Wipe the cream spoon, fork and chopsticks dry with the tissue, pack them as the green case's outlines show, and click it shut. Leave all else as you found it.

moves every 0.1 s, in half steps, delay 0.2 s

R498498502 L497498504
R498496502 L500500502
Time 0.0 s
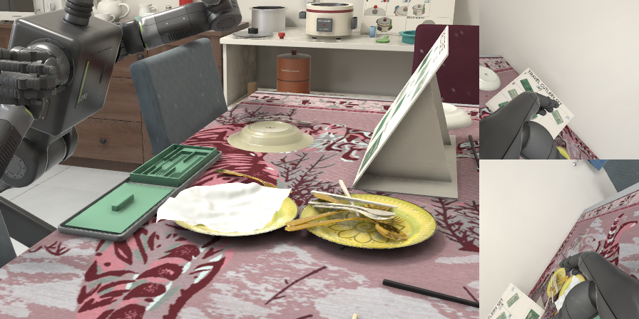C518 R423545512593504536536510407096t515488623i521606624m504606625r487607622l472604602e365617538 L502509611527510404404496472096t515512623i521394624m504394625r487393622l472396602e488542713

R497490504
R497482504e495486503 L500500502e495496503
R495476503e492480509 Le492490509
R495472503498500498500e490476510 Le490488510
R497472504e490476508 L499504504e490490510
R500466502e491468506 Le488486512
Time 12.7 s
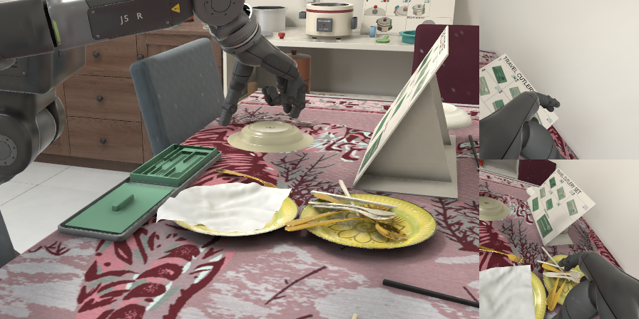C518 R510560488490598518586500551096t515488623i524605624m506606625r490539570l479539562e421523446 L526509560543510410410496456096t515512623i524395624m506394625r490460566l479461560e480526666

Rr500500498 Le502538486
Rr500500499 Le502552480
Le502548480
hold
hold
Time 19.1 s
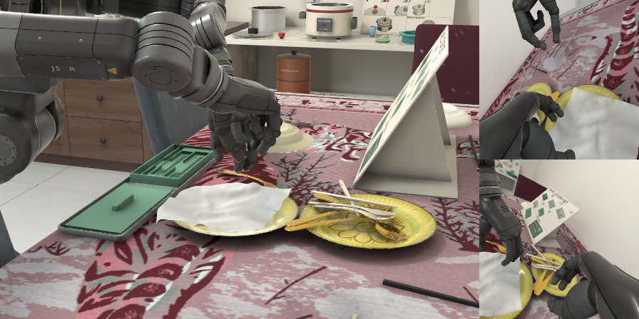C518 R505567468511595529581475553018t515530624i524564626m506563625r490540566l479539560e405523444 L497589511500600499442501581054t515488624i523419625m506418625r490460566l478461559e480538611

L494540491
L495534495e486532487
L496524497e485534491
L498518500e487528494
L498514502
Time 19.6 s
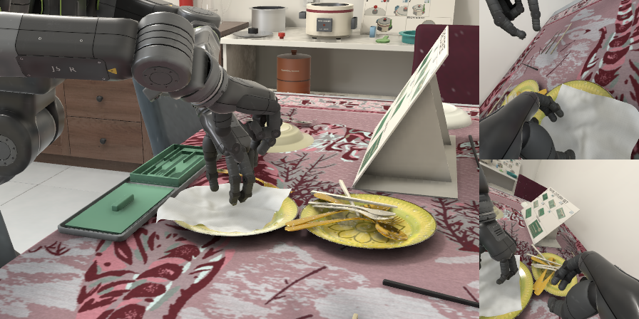C518 R505567468511595529581475553018t515530624i524564626m506563625r490540566l479539560e405523444 L495600508500600499442501581054t515488624i523419625m506418625r490460566l478461559e476547608

L498512502
L498508502
hold
hold
hold
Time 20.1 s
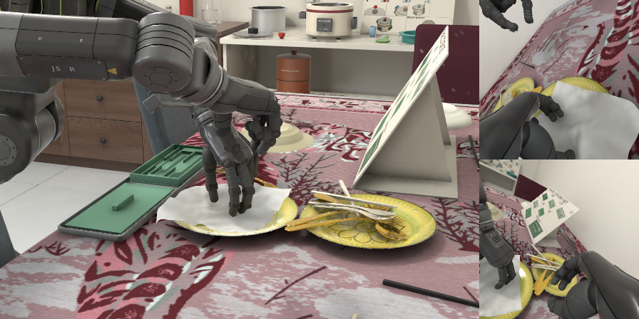C518 R505567468511595529581475553018t515530624i524564626m506563625r490540566l479539560e405523444 L495604507500600499442501581054t515488624i523419625m506418625r490460566l478461559e475549607

L500498502
L500502502
hold
hold
L498496502
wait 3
L498500502
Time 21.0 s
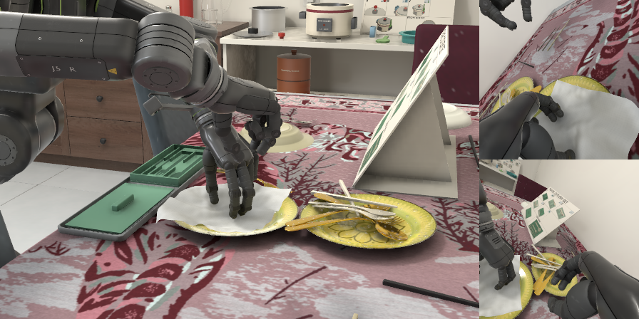C518 R505567468511595529581475553018t515530624i524564626m506563625r490540566l479539560e405523444 L495604507500600499442501581054t515488624i523419625m506418625r490460566l478461559e475550607

L498502502
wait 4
L500500502
L500502502
hold
hold
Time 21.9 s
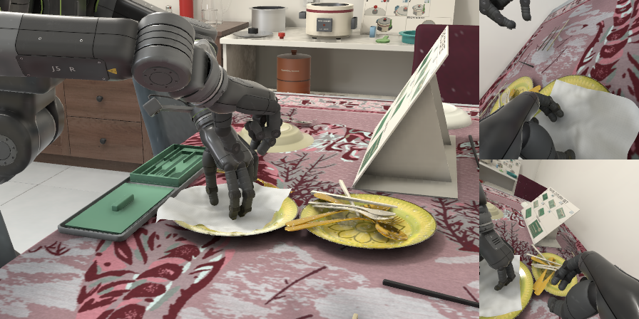C518 R505567468511595529581475553018t515530624i524564626m506563625r490540566l479539560e405523444 L495605507500600499442501581054t515488624i523419625m506418625r490460566l478461559e475550607

hold
hold
Lt500501500
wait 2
L498502502
L498504502
Lt500501501
hold
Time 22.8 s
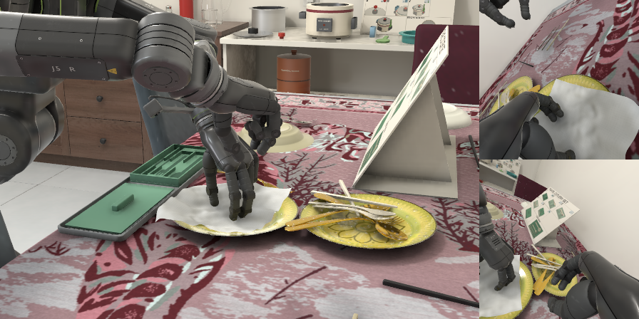C518 R505567468511595529581475553018t515530624i524564626m506563625r490540566l479539560e405523444 L495606507500600499442501581055t515488624i523419625m506418625r490460566l478461559e475550607

L499504504
hold
hold
hold
Lt501501500
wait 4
L499502504t501498500i500503500m500503500
L499500504t501496500i500505500m500504501
Lt500495500m500504501
Li500505500m500504500
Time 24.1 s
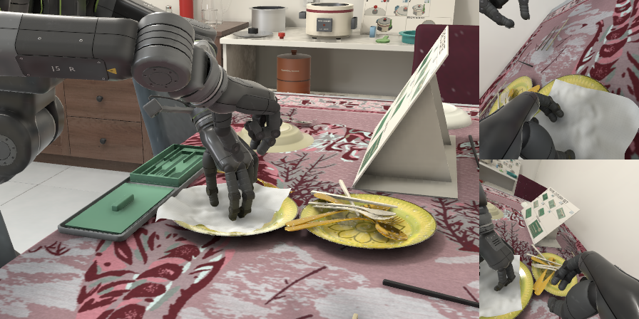C518 R505567468511595529581475553018t515530624i524564626m506563625r490540566l479539560e405523444 L495606507500600499442501581051t515487625i523421625m506421625r490460566l478461559e475550607

Lt500495500i500505500m500505500
Li500505500m500505500
Lt500495500i500505500m500505500
Lt500495500i500504500m500505500
Lt500494500i500504500m500505500
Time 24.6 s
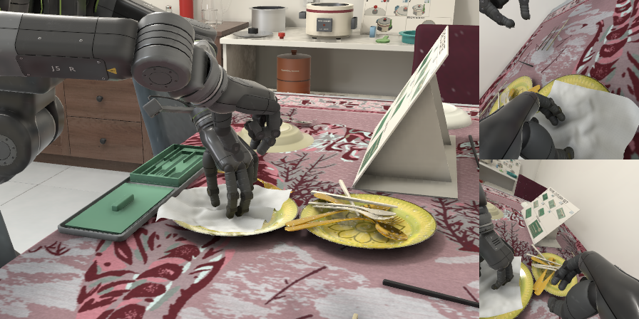C518 R505567468511595529581474553018t515530624i524564626m506563625r490540566l479539560e405523444 L495605508500600499442501581040t515483625i523429625m506428625r490460566l478461559e475550607

Lt500494500i500504500m500505500
Lt500494500i500504500m500505500
Lt500493500i500504500m500505500
Lt500493499i500504500m500505500
Lt500493499i500505500m500505500
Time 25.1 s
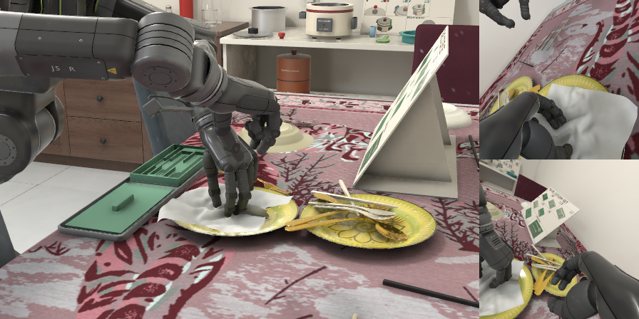C518 R505567468511595529581474553018t515530624i524564626m506563625r490540566l479539560e405523444 L495605508500600499442501581027t515477625i523435625m506435626r490460566l478461559e475550607

Lt501493500i500505500m500505500
Li500505500m500505500
Lt500495500i500505500m500505500
Lt500493500i500505500m500506500
Lt500493500i500505500m500506500
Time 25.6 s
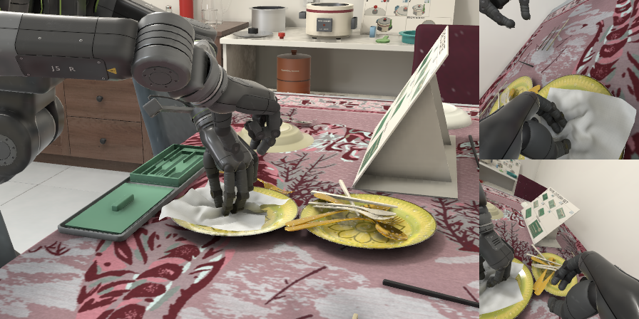C518 R505567468511595529581475553018t515530624i524564626m506563625r490540566l479539560e405523444 L495605508500600499442501581013t515470625i524442625m506443626r490460566l478461559e475550607

Lt500493500i500505500m500506500
Lt500492499i500505500m500506500
Lt500491499i500506499m500505499
Lt500492499i500506498
Lt500492499i500504499
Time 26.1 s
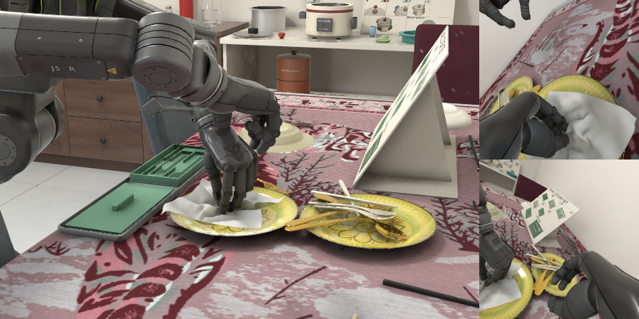C518 R505567468511595529581475553018t515530624i524564626m506563625r490540566l479539560e405523444 L495605507500600499442501581000t515463625i524449626m506451626r490460566l478461559e475550607

Lt501494498i499500500
Lt501489496i498503499m500505497r500500499l501500499
Lt502484495i498506498m499508496r500500497l501500497
Lt502482494i498506498m499509496
Lm499508496r500500497
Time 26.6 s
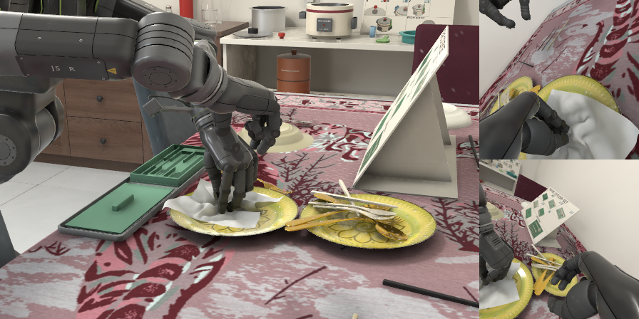C518 R505567468511595529581474553018t515530624i524564626m506563625r490540566l479539560e405523444 L495605507500600499442501581000t514462625i523452625m506451626r490460565l479461558e475550607

Lr500500497l501499497
hold
Lr500500497
Lr500500497l500500498
Lt502480493i498507497m499509495l500500498
L500500502t503478492i498508497m499510495r500499497l500500498
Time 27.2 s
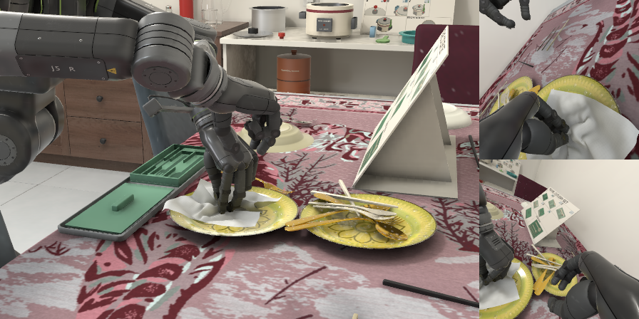C518 R505567468511595529581474553018t515530624i524564626m506563625r490540566l479539560e405523444 L495605507500600499442501581000t514462625i523451625m506451626r490460560l479460554e475550607

Ll500499498
hold
Lr500499499
Ll500499499
Lr499498499
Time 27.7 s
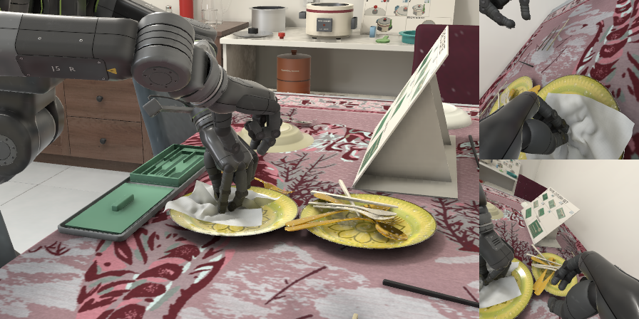C518 R505567468511595529581475553018t515530624i524564626m506563625r490540566l479539560e405523444 L495605507500600499442501581000t514461625i524451625m503453626r490459557l478459551e475550607

Ll500499500
Le503488496
Le509470494
Le512458492
L500498502e510458492
Le503474492
hold
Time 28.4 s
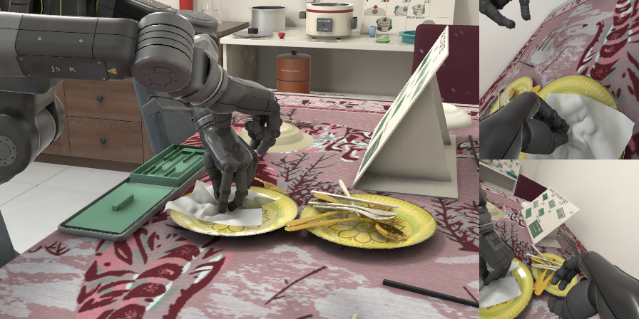C518 R505567468511595529581475553018t515530624i524564626m506563625r490540566l479539560e405523444 L495605507501600499442501581000t514461625i524451625m503453626r490457556l478458551e477543606

hold
hold
hold
L498468502e500502502
L498436502e505482505
L498420502e510460502
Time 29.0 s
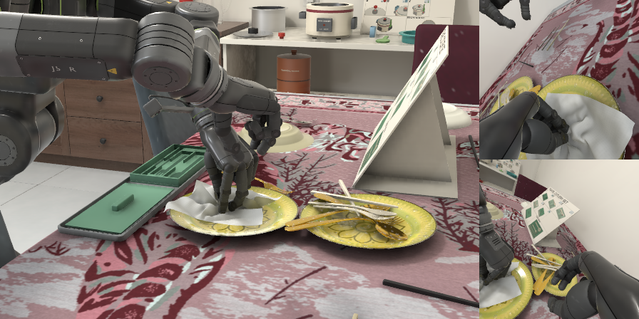C518 R505567468511595529581475553018t515530624i524564626m506563625r490540566l479539560e405523444 L495605507500600499442501581000t514461625i524451625m503453626r490457556l478458551e477542607

L500418502
L498418502
L498420502
L498422502
L498426502
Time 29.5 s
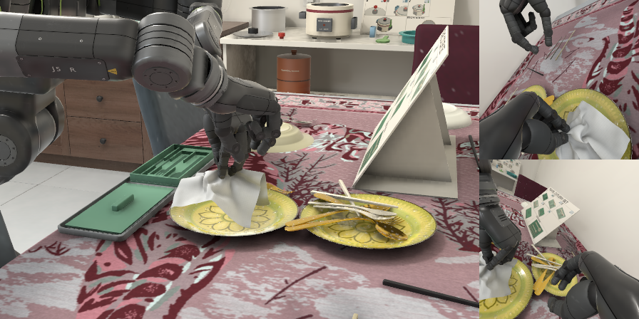C518 R505567468511595529581475553018t515530624i524564626m506563625r490540566l479539560e405523444 L495585507501600499442502581000t514461625i524451625m503453626r490457556l478458551e480531608

L498452502e499470494
hold
hold
hold
hold
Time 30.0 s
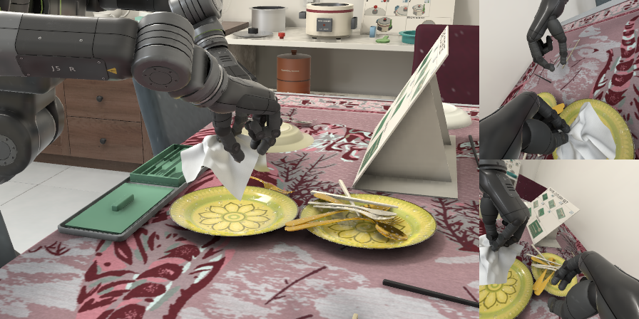C518 R505567468511595529581474553018t515530624i524564626m506563625r490540566l479539560e405523444 L495573507500600499442501581000t514461625i524451625m503453626r490457556l478458551e480526608

hold
L497496504
hold
hold
hold
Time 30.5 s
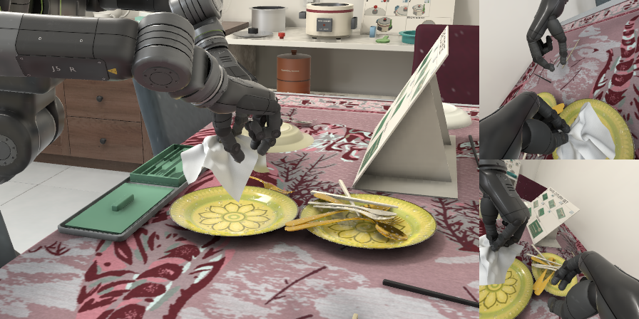C518 R505567468511595529581475553018t515530624i524564626m506563625r490540566l479539560e405523444 L495573507500600499442501581000t514461625i524451625m503453626r490457556l478458551e480526608

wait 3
R510498524496498487500 L515492539495490503500
R520502548492494476500 L533486579491480506500
R527506564489494470500 L543484603490476510500
R529508566491494470500 L539484602490476512500e518502595
R531514566496496475500 L538484596490476510500
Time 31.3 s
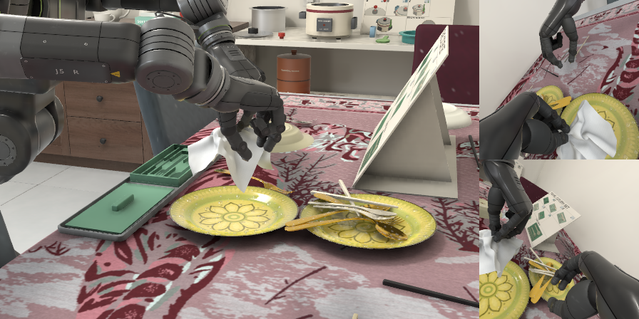C518 R510568476523594525575466556018t515530624i524564626m506563625r490540566l479539560e405523444 L501571520497600494433503574000t514461625i524451625m503453626r490457556l478458551e484527622

R532520569500498480500 L538484594490478510500
R534524573499498482500 L538484596490478510500
R533524577499498484500 L538484596490476510500
R535524577501498482500 L537486598492476511500e489500585
R533524575501500482500 L535486598492478511500e485498583
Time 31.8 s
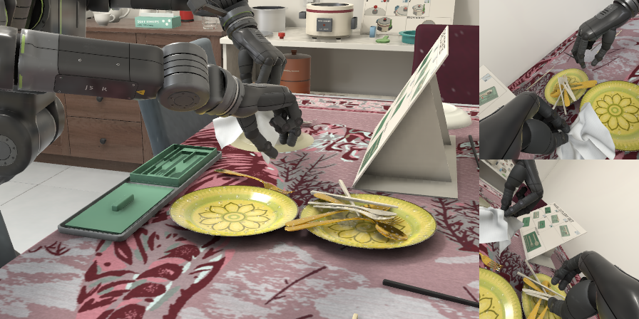C518 R519574494540589524566454559018t515530624i524564626m506563625r490540566l479539560e413527444 L511567545490598482418502558000t514461625i524451625m503453626r490457556l478458551e485529647

R532526571501500482500 L533486597490480508500e479502582
R530526568501498484500 L531488599491480504500e475504581
R526526558500498488500 L529488599493482503500
R524532549500500490500 L529490601493482505500
R522534538 L529488601491482504500
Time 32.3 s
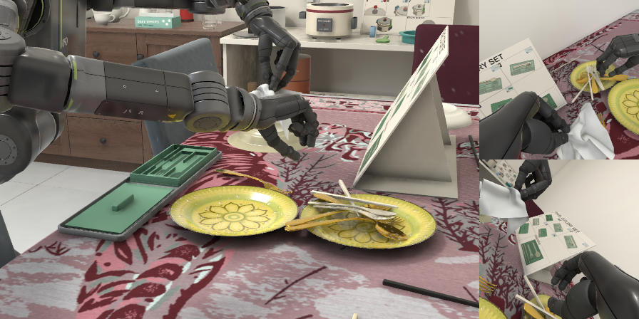C518 R528581511551582525558445560018t515530624i524564626m506563625r490540566l479539560e425535448 L520564570488595473409501541000t514460625i524451625m503453626r490457556l478458551e479529669

R517540531 L529490601493482503500
R514540525 L527490598493484503500e460498564
R513538519 L526490592493484503500e462496556
R508522512 L516492560496490501500e474498534
hold
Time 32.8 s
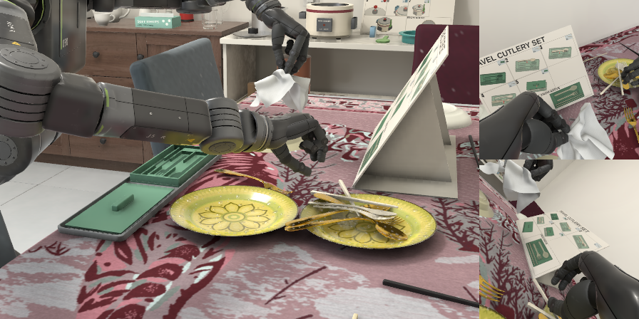C518 R534592519553581525557443559018t515530624i524564626m506563625r490540566l479539560e432544452 L528562595490593464404500527000t514460625i524451625m503453626r490457556l478458551e469530686

L500498502
hold
hold
L498498502500498500500
hold
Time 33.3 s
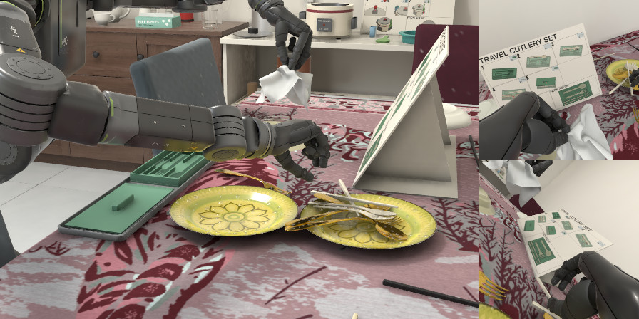C518 R534593519554581525557443559018t515530624i524564626m506563625r490540566l479539560e432545453 L529562598490593464403500525000t514460625i524451625m503453626r490457556l478458551e467530688

hold
hold
hold
hold
hold
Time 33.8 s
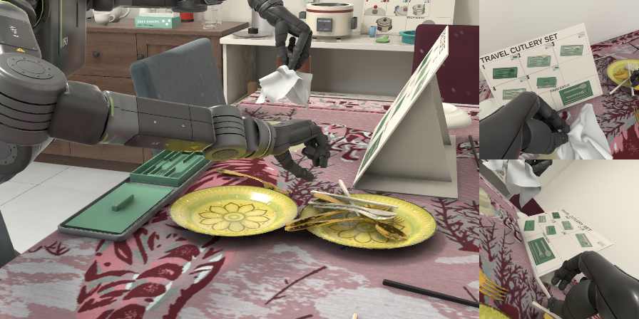C518 R534593519554581525557443559018t515530624i524564626m506563625r490540566l479539560e432545453 L529562598491593464403500524000t514460625i524451625m503453626r490457556l478458551e467530688

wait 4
Re496514501
Re493522503
Re491526504
Re491528506
Re488534510
Re490534510
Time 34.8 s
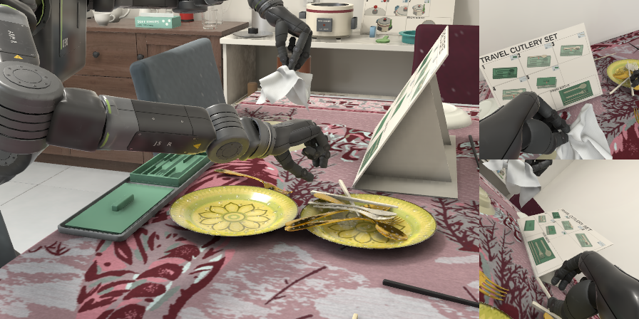C518 R534593519554581525557444559018t515530624i524564626m506563625r490540566l479539560e430550454 L529562598491593464403500524000t514460625i524451625m503453626r490457556l478458551e467530688

hold
hold
hold
hold
hold
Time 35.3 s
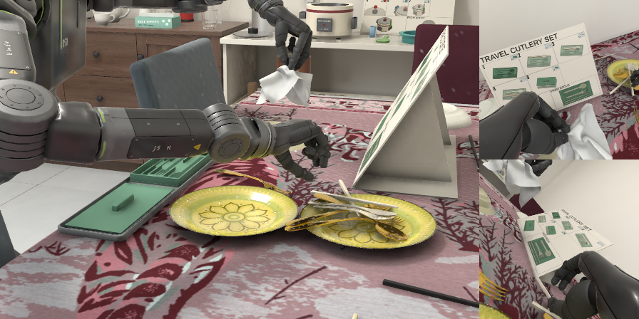C518 R534593519554581525557443559018t515530624i524564626m506563625r490540566l479539560e429554455 L529562598491593464403500524000t514460625i524451625m503453626r490457556l478458551e467530688

R500508502498500500500
R500520502498500502500
R500528502497498504500
R502526502
R502522502500500502500
R500520502500500502500
R500516500498500502500
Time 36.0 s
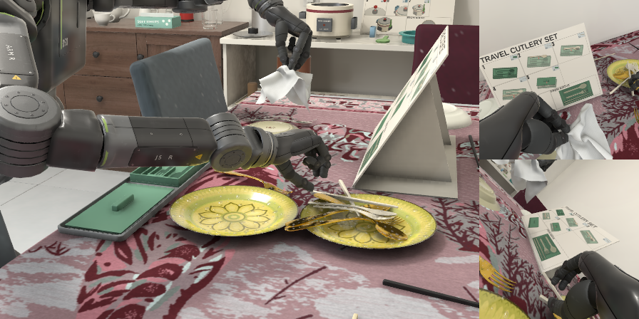C518 R535599520552582524558445561018t515530624i524564626m506563625r490540566l479539560e429558457 L529562598491593464403500524000t514460625i524451625m503453626r490457556l478458551e467530688

R500514500
R498510502
R498510502
hold
hold
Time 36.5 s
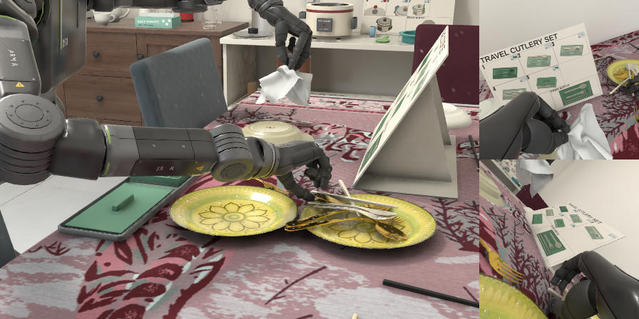C518 R535604520551583524558447561018t515530624i524564626m506563625r490540566l479539560e429561459 L529562598491593464403500524000t514460625i524451625m503453626r490457556l478458551e467530688

hold
Rt500506500i500493500m500495500
hold
Ri500493499m500495500
Rt500505500i500493499m500495500
Rt500505500i500494500m500495500
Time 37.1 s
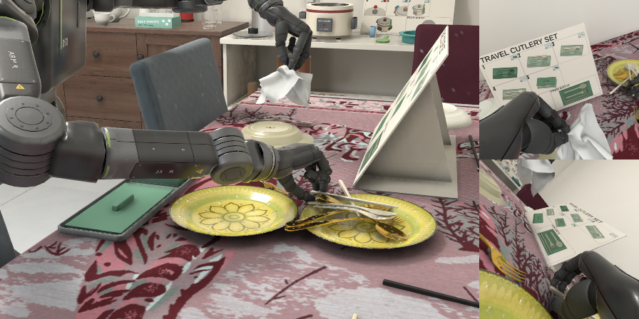C518 R535604520551583524558447561008t515535624i524558626m506559625r490540566l479539560e429561459 L529562598491593464403500524000t514460625i524451625m503453626r490457556l478458551e467530688

Rt500501500i500496500m500495500
Rt500505498i499498499m500498499
Rt501512495i498496497m500496497r500500498l500500498
Rt502519493i498494497m500494496r500500497
Rt502518493i498492497m500493496l501500497
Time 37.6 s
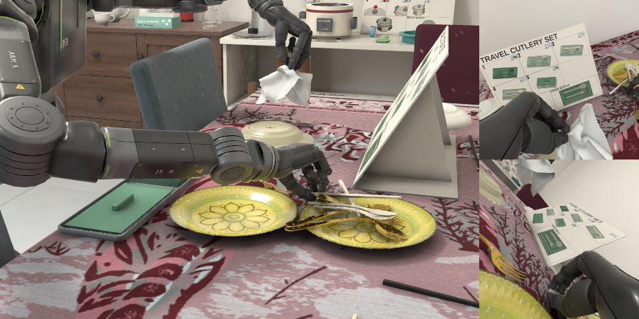C518 R535604520551583524558447561004t515536625i524554626m506555626r490540566l479539560e429561459 L529562598491593464403500524000t514460625i524451625m503453626r490457556l478458551e467530688

Rr500500497
Rt502516494r500500497l501501497
Ri498491496
Rr500500497l500500498
Rr500500497l500500498
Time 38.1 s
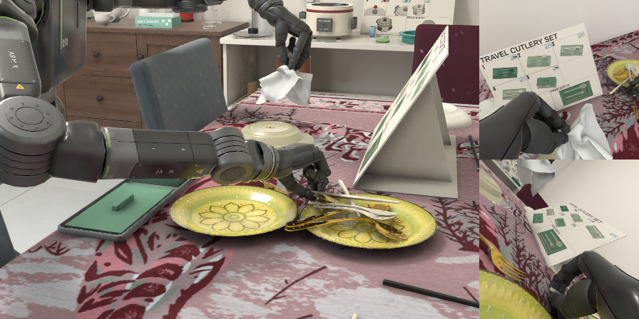C518 R535604520551583524558447561001t515538624i524554626m507555625r490540562l479540556e429561459 L529562598491593464403500524000t514460625i524451625m503453626r490457556l478458551e467530688

R498496502
R498488502i498492497r500501498l500501498
R498478500
R500468500
R498462502r499501499l500501498
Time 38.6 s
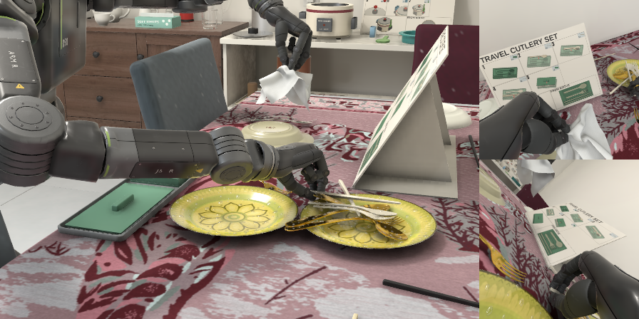C518 R535603520551583524559447561001t515538624i523554625m507555625r491540558l479540553e429560458 L529562598491593464403500524000t514460625i524451625m503453626r490457556l478458551e467530688

R498452502
R498444502
R498440502r500501499
R498440502
R500460502
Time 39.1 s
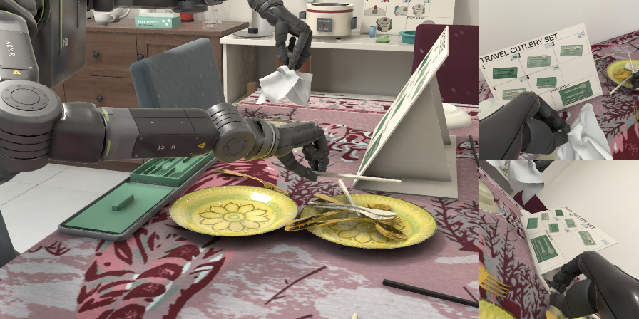C518 R535592520551583524558447561001t515538624i523554625m507555625r490541557l478542551e430552455 L529562598491593464403500524000t514460625i524451625m503453626r490457556l478458551e467530688

hold
hold
R491488541500496512500 L516494535496506501500
R482480580499490526500 L534490571494510501500
R476478601500488533500 L544488593492512501500
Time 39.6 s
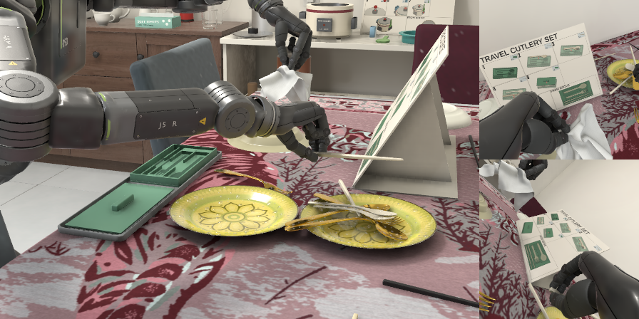C518 R535586520550583524559447561001t515538624i523554625m507555625r490542556l478542551e431551455 L529562598490593464403500525000t514460625i524451625m503453626r490457556l478458551e467530689

R476484599498490532500e559502533 L539490586492512501500
R473494597495492528500 L523492553
R469504596492494521500 L507494519
R463514593491496515500
R463518591490498512500
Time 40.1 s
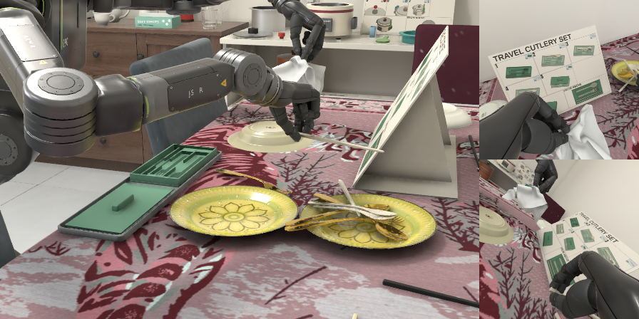C518 R528583546524594525565465567001t515538624i523554625m507555625r490542556l478542551e446553464 L538560616486590460406500533000t514460625i524451625m503453626r490457556l478458551e462531694

R463522593490498512500
R465524595489496514500
R465522591489496514500
R466522587490496512500
R471526572490498510500
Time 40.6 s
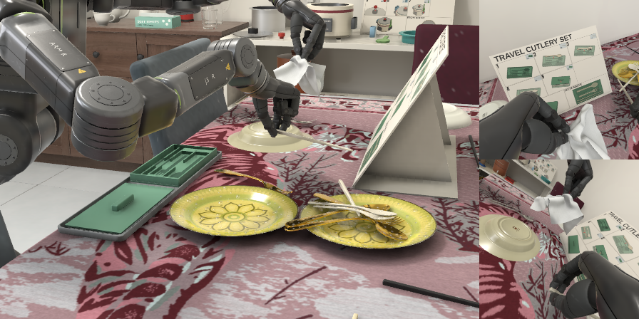C518 R518589570511598517567480572001t515538624i523554625m507555625r490542556l478542551e458559479 L538560616486591460406500533000t514460625i524451625m503453626r490457556l478458551e462531694

R478532553492498509500
R486540530e507514528
R492546513e496516513
R495544503
R498538500
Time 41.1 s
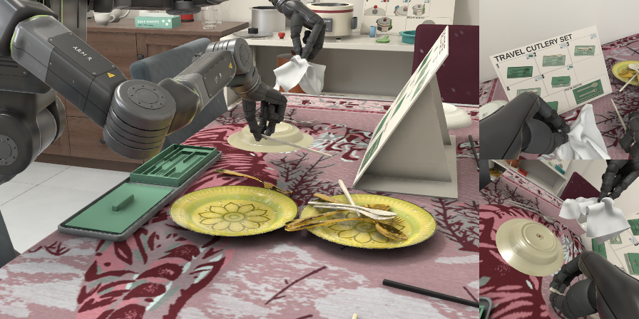C518 R513598584503599510566490574001t515538624i523554625m507555625r490542556l478542551e463563490 L538560616486590460406500533000t514460625i524451625m503453626r490457556l478458551e462531694

R498528498
R498518500
R498510500
hold
hold
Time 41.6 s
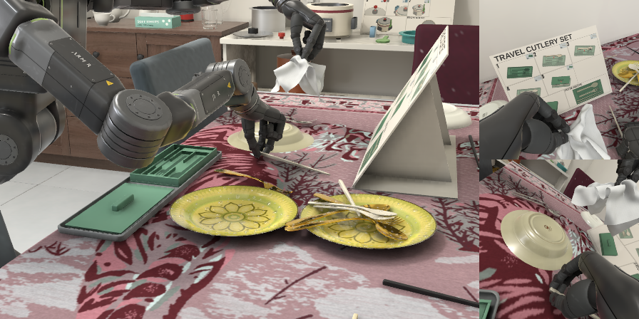C518 R512607585503599511566490574001t515538624i523554625m507555625r490542556l478542551e461566491 L538560616486590460406500533000t514460625i524451625m503453626r490457556l478458551e462531694

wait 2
R499498496
hold
R501498496
hold
L498498498
hold
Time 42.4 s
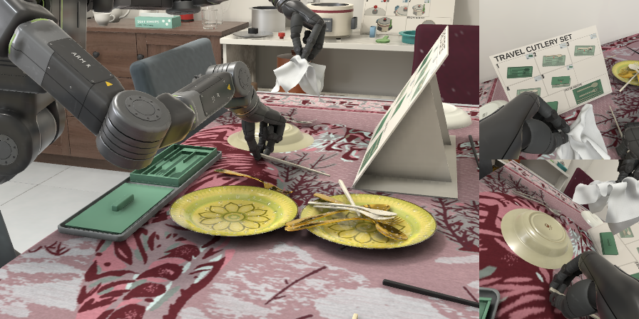C518 R513607584504599511566490574001t515538624i523554625m507555625r490542556l478542551e461566490 L538560616486590460406500533000t514460625i524451625m503453626r490457556l478458551e462531694

Rt501512496i499494497m499494497r500501500
Rt500504499i500498499m500498499
Rt500499500i500501500m500501500r500499500
Rt500499500i500501500r500499500
Rt500498500i499502500m500502500
Rt500498500i500502500m500502500
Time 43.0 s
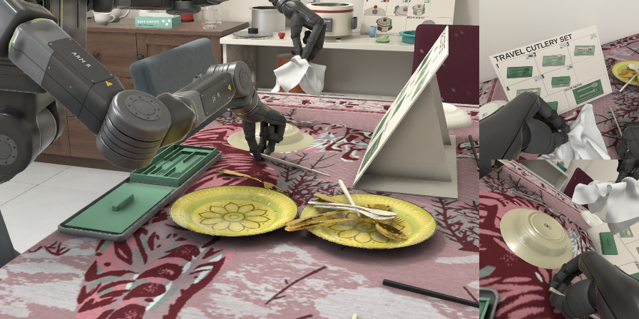C518 R513607584504599511566490574005t515537624i524556625m507557625r490542556l478542551e461566490 L538560616486590460406500533000t514460625i524451625m503453626r490457556l478458551e462531694

Rt500494500i500507500m500506500r500500501l500499501
Rt500492500m500506500r500498503l501497503
Rt500491500r500499506l500498505
Rt500493500
Rt499494501m499500500r500500503l500500503
Rr500500502l500501503
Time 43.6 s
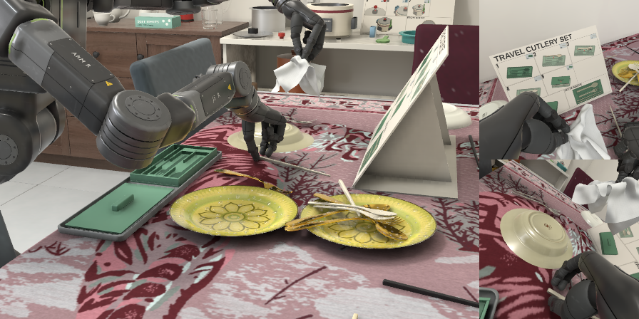C518 R513607584504599511566490574018t515530624i524563625m507563625r490540561l479539554e461566490 L538560616486590460406500533000t514460625i524451625m503453626r490457556l478458551e462531694

Rr500500502
Rr500500502l500500502
Rt499498501r500500502
Rr500500502l501500501
R496492497t499499501l501500501
R496480497
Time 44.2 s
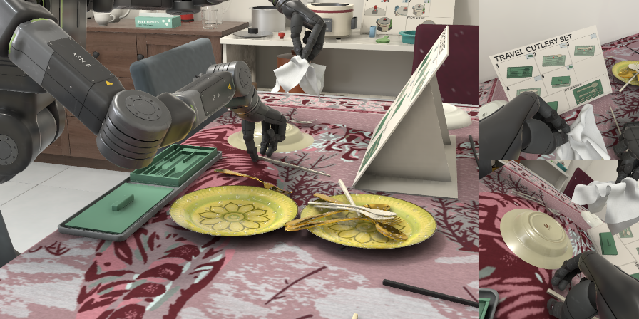C518 R513607584504599511566490574020t515528625i524563625m506563625r490540565l478539559e461566490 L538560616486590460405500533000t514460625i524451625m503453626r490457556l478458551e462531694

R499462496t500501500
R496450487t501503499
R492440474t501503499
R491432460
R489434445500500498500t500501500
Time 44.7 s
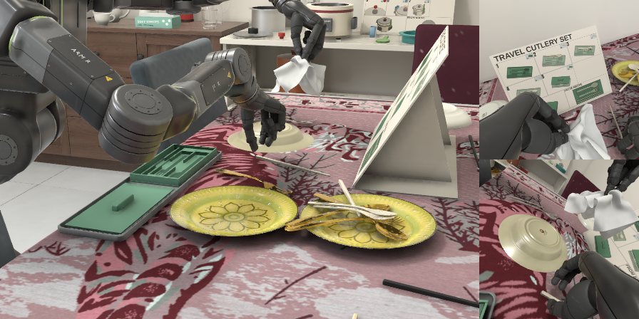C518 R512597582504599511566489574019t515529624i524563625m506563625r490540566l479539559e462562487 L538560616486590460406500533000t514460625i524451625m503453626r490457556l478458551e462531694

R488440431503500496500
R487456414505500495500
R489470405507498493500e442466416
R490478399508498491500
R490482399508498491500
